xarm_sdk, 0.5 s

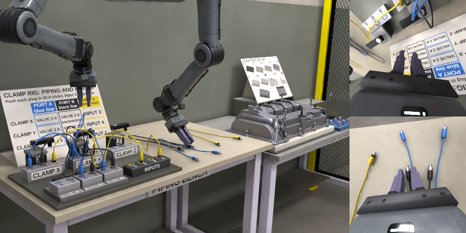R 180 -271 29, -60 -37 -71, -52 85 0, 21. L 184 174 225, 21 -7 -97, 31 95 0, 20. Base. Camera -1388 456 537, 90 -38 -22, -38 -92 2
right.set_servo_cartesian([180.4, -270.6, 29.2, -179.7, -44.8, -148.7])
right.set_gripper_position(189)
left.set_servo_cartesian([183.7, 174.1, 225.2, -180.0, 13.0, 161.9])
left.set_gripper_position(185)
base.move(0.0, 0.0, 0.0)

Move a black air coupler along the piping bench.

right.set_servo_cartesian([179.5, -270.8, 21.3, -179.6, -44.9, -148.7])
right.set_gripper_position(0)
left.set_servo_cartesian([184.0, 174.0, 225.4, -180.0, 13.0, 161.9])
base.move(-0.3, 0.1, 0.0)
